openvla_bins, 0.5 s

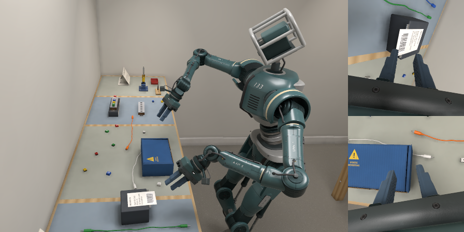R -71 5 1496, -58 80 17, -39 -45 80, 36. L -13 273 1112, -78 61 14, -59 -65 -48, 28. Base. Camera 906, 6 -89 -46

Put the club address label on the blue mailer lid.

128 128 128 128 128 128 83 112 162 151 117 99 183 65 128 128 128
